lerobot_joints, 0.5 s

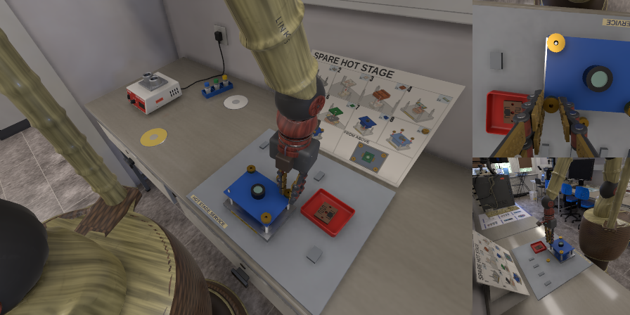R joints -50 9 40 104 0 27 163, 329 351 112, 0 0 -100, -92 40 0, 22. Torso joints 256. Base. Camera 335 0 615, -25 64 -73, 96 25 -10
{"j1.pos": -49.7, "j2.pos": 9.5, "j3.pos": 40.0, "j4.pos": 103.8, "j5.pos": -0.3, "j6.pos": 26.6, "j7.pos": 163.2, "grip.pos": 17, "t1.pos": 256.1, "forward.pos": 0.0, "left.pos": 0.0, "turn_left.pos": 0.0}

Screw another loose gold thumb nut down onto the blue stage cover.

{"j1.pos": -49.7, "j2.pos": 9.7, "j3.pos": 40.0, "j4.pos": 103.6, "j5.pos": -0.3, "j6.pos": 26.8, "j7.pos": 161.8, "grip.pos": 28, "t1.pos": 256.0, "forward.pos": 0.2, "left.pos": -0.1, "turn_left.pos": 0.0}
